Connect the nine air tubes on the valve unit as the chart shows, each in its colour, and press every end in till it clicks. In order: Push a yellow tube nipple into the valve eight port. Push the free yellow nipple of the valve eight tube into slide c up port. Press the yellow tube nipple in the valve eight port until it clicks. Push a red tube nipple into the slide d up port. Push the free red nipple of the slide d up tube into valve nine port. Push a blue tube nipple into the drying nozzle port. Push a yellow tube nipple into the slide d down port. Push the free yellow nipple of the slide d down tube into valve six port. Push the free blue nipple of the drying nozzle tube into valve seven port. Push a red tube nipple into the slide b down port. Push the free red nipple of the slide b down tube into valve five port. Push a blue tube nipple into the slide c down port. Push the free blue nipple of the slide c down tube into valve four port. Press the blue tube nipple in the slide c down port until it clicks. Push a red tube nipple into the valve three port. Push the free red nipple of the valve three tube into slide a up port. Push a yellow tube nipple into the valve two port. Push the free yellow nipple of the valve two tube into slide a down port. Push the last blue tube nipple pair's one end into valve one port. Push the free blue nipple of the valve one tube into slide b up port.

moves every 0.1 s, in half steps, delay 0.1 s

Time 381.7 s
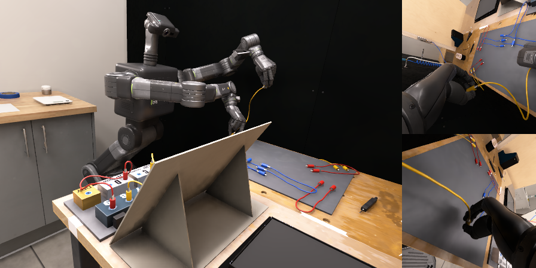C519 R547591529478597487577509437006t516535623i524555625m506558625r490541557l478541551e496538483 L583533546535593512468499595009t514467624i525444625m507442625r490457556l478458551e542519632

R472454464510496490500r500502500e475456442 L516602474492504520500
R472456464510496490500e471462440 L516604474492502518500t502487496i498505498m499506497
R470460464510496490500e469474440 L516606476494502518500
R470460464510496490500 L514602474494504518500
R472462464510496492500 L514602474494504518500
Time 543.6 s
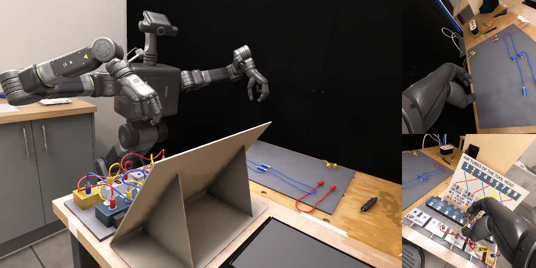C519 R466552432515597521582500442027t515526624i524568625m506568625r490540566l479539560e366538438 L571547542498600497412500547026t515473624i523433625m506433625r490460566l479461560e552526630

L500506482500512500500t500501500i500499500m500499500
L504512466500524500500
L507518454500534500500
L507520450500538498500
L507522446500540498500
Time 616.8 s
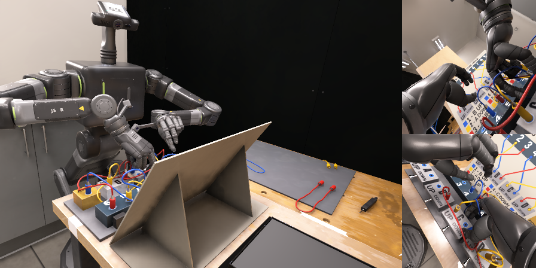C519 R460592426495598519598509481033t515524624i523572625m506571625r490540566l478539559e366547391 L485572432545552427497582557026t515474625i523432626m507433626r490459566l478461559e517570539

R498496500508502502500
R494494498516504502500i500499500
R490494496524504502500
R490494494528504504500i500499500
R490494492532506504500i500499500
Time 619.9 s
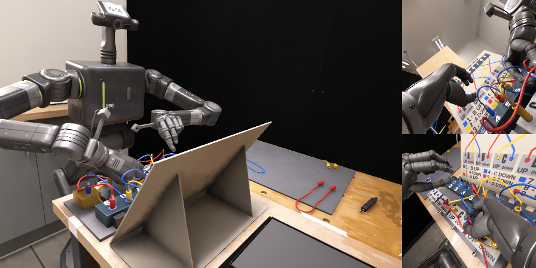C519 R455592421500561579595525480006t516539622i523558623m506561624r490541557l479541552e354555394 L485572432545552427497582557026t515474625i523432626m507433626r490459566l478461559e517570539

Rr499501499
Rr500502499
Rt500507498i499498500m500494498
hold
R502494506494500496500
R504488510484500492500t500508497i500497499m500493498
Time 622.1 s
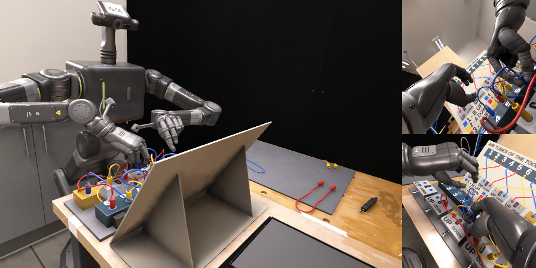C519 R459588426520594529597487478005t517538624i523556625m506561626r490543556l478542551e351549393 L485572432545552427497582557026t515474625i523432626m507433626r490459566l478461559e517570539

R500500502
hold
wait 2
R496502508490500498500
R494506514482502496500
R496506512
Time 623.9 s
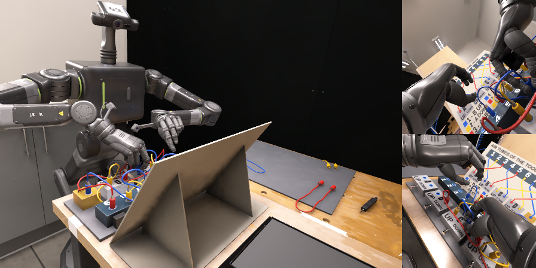C519 R458591427522595520596483478005t517539624i523556625m506561626r490543556l478542551e351551394 L485572432545552427497582557026t515474625i523432626m507433626r490459566l478461559e517570539

Rt499509497m500492497
Rt500511496i499496498m500491497
R498502504
hold
hold
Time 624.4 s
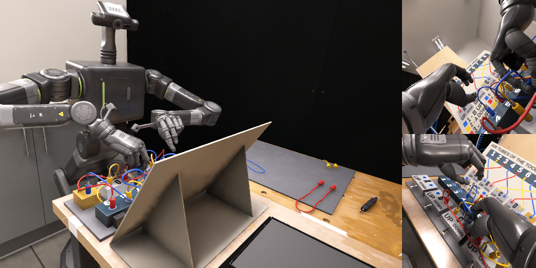C519 R458591427522596520596482479003t517539623i523554624m507560626r490543556l478542551e351551394 L485572432545552427497582557026t515474625i523432626m507433626r490459566l478461559e517570539

R500500504i500497499
R500498504t499506498i501500500m499494498r499499502l500499501
Rt499496500i501507501m500501499r500496504l501499504
Rt498489501i501511502m500506500r500498508l501498507
Rt498488501i500511501m500506500r500499505l500499504
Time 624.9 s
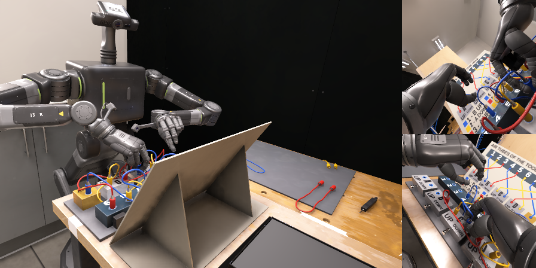C519 R459591427522596520596483478008t517537624i524558625m506561625r490540559l479541554e351551394 L485572432545552427497582557026t515474625i523432626m507433626r490459566l478461559e517570539

Rm500505500r500500504
Rr500500504l500500502
Rt500499500r500500504
R500498502r500500505
hold
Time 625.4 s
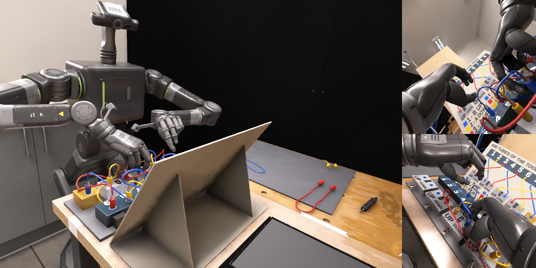C519 R458591427522596520596483478026t515526624i524567625m506567625r490540566l478540559e351551394 L485572432545552427497582557026t515474625i523432626m507433626r490459566l478461559e517570539

R500498502502500502500l500499501
R502500498510498504500
R502502494520494506500
R504504490526494506500
R504502490528494506500r499500500
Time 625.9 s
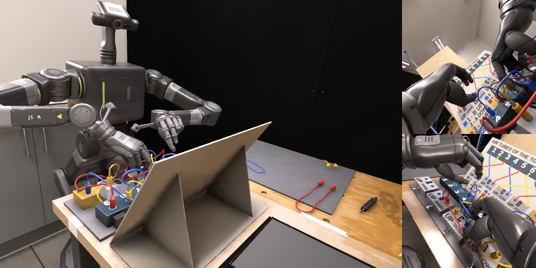C519 R458591426518594529597488479026t515526624i524567625m506567625r490540568l478539560e351550394 L485572432545552427497582557026t515474625i523432626m507433626r490459566l478461559e517570539

R504502490528494506500r499500499
R504502492526494506500
R502502496518496504500r500501499
hold
hold
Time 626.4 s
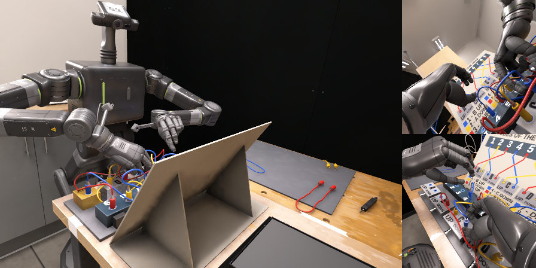C519 R459592425513587548598496482026t515526624i524567625m506567625r490540566l478539560e352551393 L485572432545552427497582557026t515474625i523432626m507433626r490459566l478461559e517570539

Rt500503500i500498500m500498500
Rt500505500i500496500m500495500
Rt500505500i500496500
Rt500505500i500495500m500495500
Rt500505500i500495500m500495500
Rt500505500i500495500m500495500
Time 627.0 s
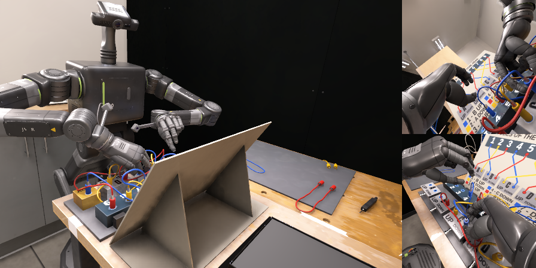C519 R459592425513587548598496482015t515532624i524563625m506562625r490540566l478539560e351551394 L485572432545552427497582557026t515474625i523432626m507433626r490459566l478461559e517570539

Rt500504500i500495500m500496500
Rt500506498i499497499m500498499r500500499l501500499
Rt501512496i499494498m500495498r500500497l501501498
Rt501516495i498492497m500493497l501501497
Rr500500497
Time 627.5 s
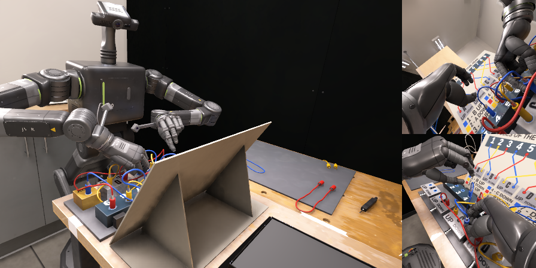C519 R459592425513587548598496482007t515536624i524559625m506557625r490540565l479539559e351551394 L485572432545552427497582557026t515474625i523432626m507433626r490459566l478461559e517570539

Rm499493497r500500497l501500498
Rl500500498
Rt502513496i499493498r500500497l500500498
Rt502512496m500494498l500500498
Rr500501497l500501498
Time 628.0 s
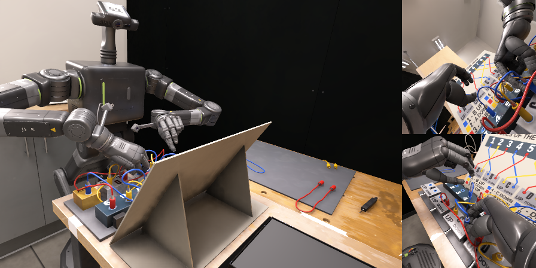C519 R459592425513587548598496482007t515536624i524559626m506557625r490540561l479540555e351551394 L485572432545552427497582557026t515474625i523432626m507433626r490459566l478461559e517570539

Rl500501498
Rt501511497i499494498m500495498r500501498l500501498
R500500502i499493498r500501498
R500502502502500504500t502519493i498490496m499491495
R502506502506500508500t503526489i497486495m499487494r499501499
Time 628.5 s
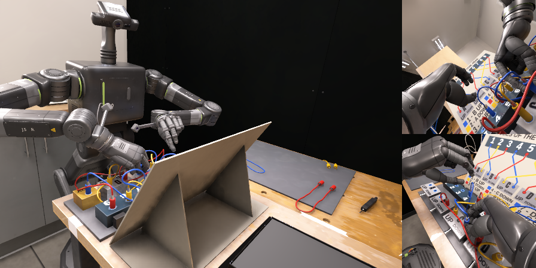C519 R459592425513587548598496482007t515536625i524559626m507557626r490542557l478541552e351551394 L485572432545552427497582557026t515474625i523432626m507433626r490459566l478461559e517570539

R504510502508500512500t503526489
R504510502504500514500l500501499
R504510506494498512500r500501499e522492494
R502512510484498506500
R496514512484500496500
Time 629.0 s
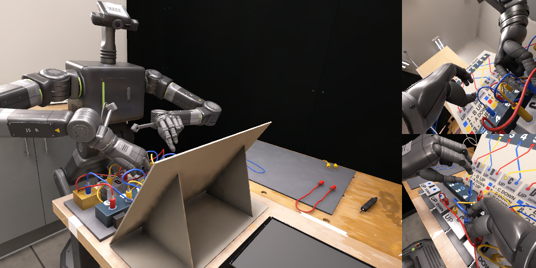C519 R460592424506586550598504482005t515537624i524558626m507557626r490543556l478542551e356551393 L484572432545552427497582557026t515474625i523432626m507433626r490459566l478461559e517570539

R490516510492500484500
R488518504504498480500
R488520500514498482500
R492520496520498492500
R498516494524500504500
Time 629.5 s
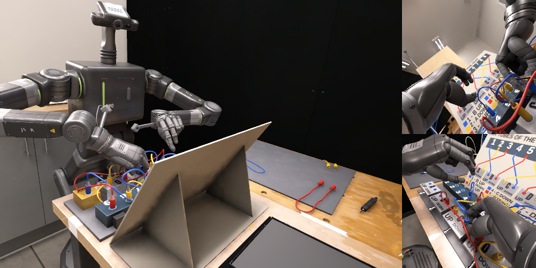C519 R459593425516587547598492483005t515538624i524559626m507558626r490543556l478542551e350551394 L484572432545552427497582557026t515474625i523432626m507433626r490459566l478461559e517570539

R504514494520500516500
R508514498512500524500
R508514502498500526500
R508512506488500522500
R504512508482500510500
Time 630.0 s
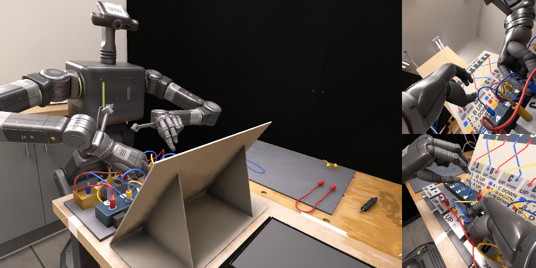C519 R459593424507582557598504482006t514536625i524557626m508557625r490543556l478542551e354552393 L484572433545552427497582557026t515474625i523432626m507433626r490459566l478461559e517570539

R498512510482498496500
R494514506492498490500
R494516502504500490500
R494518500508500496500
hold
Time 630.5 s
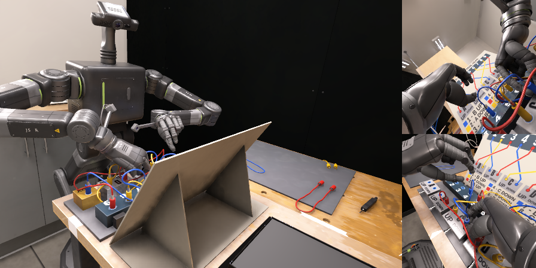C519 R459594424509586550598500482006t514536625i524557626m507556625r490543556l478542551e354551393 L484572432545552427497582557026t515474625i523432626m507433626r490459566l478461559e517570539

R498516502502500502500
hold
hold
R498510504t503526489m498489494
R498504504t502514494i499496497m499496497r500499502l501499503
R498502504t501498499i500506500m500506500r500498507l501497505
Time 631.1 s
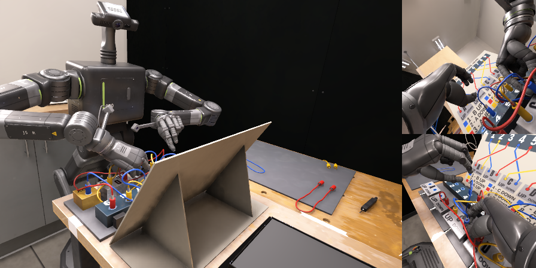C519 R459593424510585551598499482006t514536624i524557626m507557625r490543556l478542551e353552393 L484572433545552427497582557026t515474625i523432626m507433626r490459566l478461559e517570539

R498500502t501490500i501510500m500510500r500498506l500499506
R500496502t501488501i500510500m500511501r500499504l500499503
R500494502m499510501r500500504l500500502 L502496506
R500486500t500497500i499502500m499504500r500500504l500500502 L514490528506498510500
R498474496m499500500r500500505e498486500 L531482554512494520500
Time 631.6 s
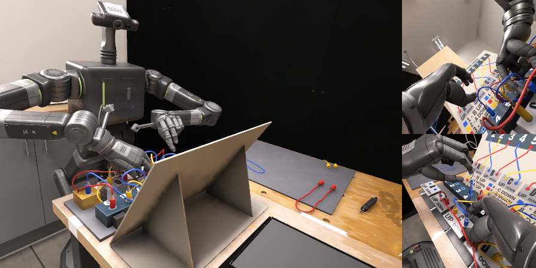C519 R459593424509585551598500482028t515526624i524568625m507569625r490541562l478540557e353551393 L485572432545552427497582557026t515474625i523432626m507433626r490459566l478461559e517570540

R498450494m500498500r500499505e494476498 L545474573518492528500
R498432492r500499504l501500501 L551470581520492530500
R494422488498502500500r500499500 L555470585522492532500e523432592
R490420482496504500500r500500498 L555468587524492534500e515426600
R482426478492508502500r500500498l500499501 L553470587524492534500e503428602
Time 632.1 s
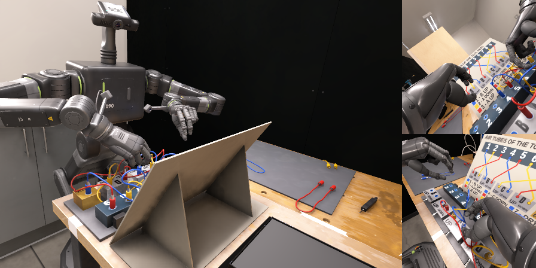C519 R458581422509586551598500482028t515526624i524568625m506568625r490540569l479540559e352546393 L495567450535571439476570568026t515474625i523432626m507433626r490459566l478461559e523559557

R474434472490512504500 L551472585522492534500e491436600
R466438464488518506500r500500499 L555472585522490534500e483440602
R462446460486520506500 L555472585522490534500
R459452456484520506500 L555472585524492534500
R460458458484520506500 L553474583524492534500
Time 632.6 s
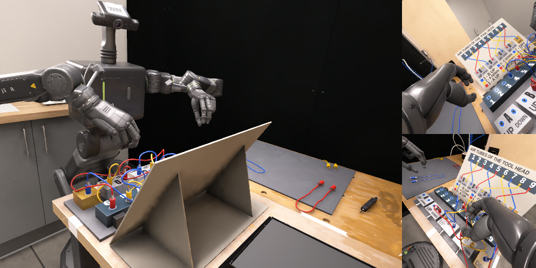C519 R451564413512590541595501469028t515526624i524568625m506568625r490540566l479539560e346540394 L509561472515589458453544576026t515474625i523432626m507433626r490459566l478461559e521543584

R462460460484520506500 L555474583522492534500
R466466464486518506500 L553474581522492532500
R472472470488514504500 L547476573520494530500
R478476474490512504500 L541480564518494526500
R482480478492510504500 L533484550514494522500
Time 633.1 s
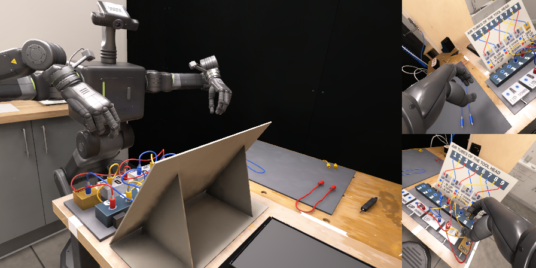C519 R442555403514595528589500454028t515526624i524568625m506568625r490540566l479539560e340537397 L522555493491597476439514578026t515474625i523432626m507433626r490459566l478461559e514538599

R484484484492508502500 L524490538512496516500
R490490490 L514494522
R496496498498502502500
R500498500
hold
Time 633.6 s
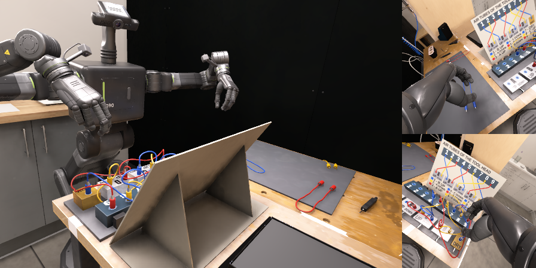C519 R439552399513597522586500449028t515526624i524568625m506568625r490540566l479539560e339536397 L527552502480597483436501577026t515474625i523432626m507433626r490459566l478461559e512537601

hold
hold
hold
R500498498 L502500500
hold
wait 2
